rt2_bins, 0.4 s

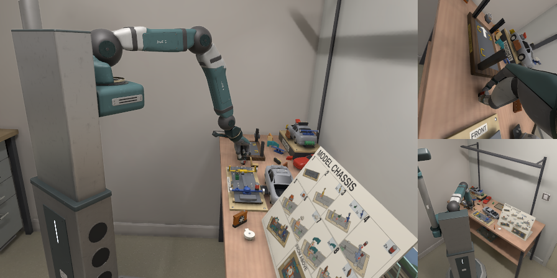R 621 -214 20, -3 -18 -98, 99 -14 -1, 0, tips 15 36 124, 17 58 125, 7 44 69. Base. Camera -483 -804 539, 77 55 -32, 59 -81 3

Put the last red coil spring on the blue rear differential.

0 128 128 137 128 128 128 255 128 129 127 128 127 127 128 128 124 128 128 128
